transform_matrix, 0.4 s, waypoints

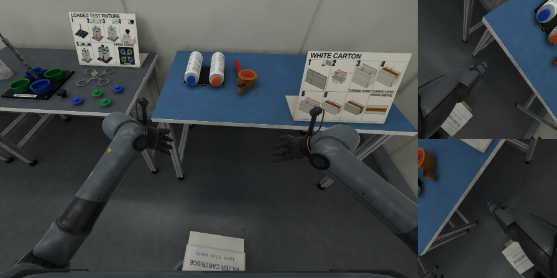R 491 -195 898, 25 88 -40, 34 -47 -82, 28, tips 58 103 74, 33 143 96, 6 153 101, -22 142 100. L 515 95 898, 12 -91 -41, -40 -42 82, 28, tips 58 -103 74, 33 -142 97, 6 -153 102, -22 -144 97. Base. Head 0 52. Camera 126 0 1401, 62 0 -78, 0 -100 0
right matrix: 0.907 0.336 0.253 0.491 -0.073 -0.467 0.881 -0.195 0.414 -0.818 -0.399 0.898; gripper: 0.028; thumb: 0.058 0.103 0.074; index: 0.033 0.143 0.096; middle: 0.006 0.153 0.101; ring: -0.022 0.142 0.100
left matrix: 0.909 -0.401 0.117 0.515 -0.067 -0.416 -0.907 0.095 0.412 0.816 -0.405 0.898; gripper: 0.028; thumb: 0.058 -0.103 0.074; index: 0.033 -0.142 0.097; middle: 0.006 -0.153 0.102; ring: -0.022 -0.144 0.097
base: 0.000 0.000 0.000
head: 0.001 0.902

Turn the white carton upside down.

right matrix: 0.912 0.325 0.248 0.485 -0.073 -0.467 0.881 -0.195 0.403 -0.822 -0.402 0.845; index: 0.034 0.143 0.096; middle: 0.006 0.152 0.102; ring: -0.022 0.144 0.096
left matrix: 0.914 -0.390 0.111 0.510 -0.067 -0.416 -0.907 0.096 0.400 0.821 -0.407 0.846; gripper: 0.027; ring: -0.021 -0.144 0.098
head: 0.001 0.904
